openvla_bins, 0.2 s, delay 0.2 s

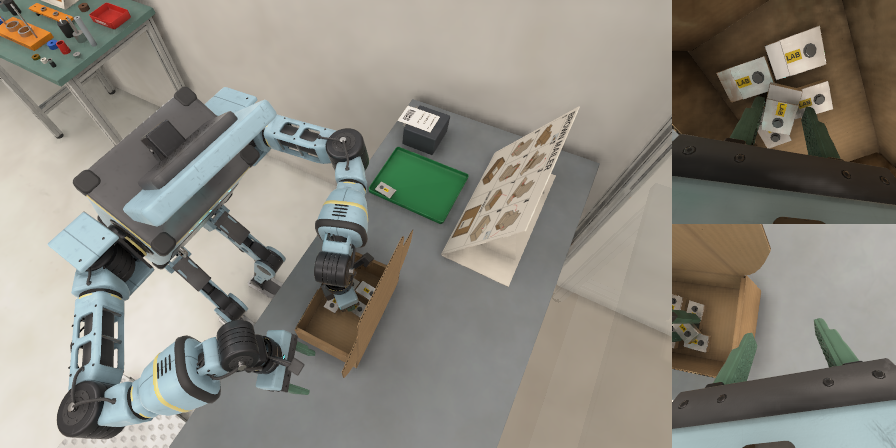R -66 321 884, 54 47 69, -13 86 -49, 70. L 28 194 1067, 16 47 87, 38 79 -49, 46. Base. Camera 1864, -7 -51 -86

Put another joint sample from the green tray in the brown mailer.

128 128 128 128 128 128 162 128 128 128 128 128 128 14 128 128 128
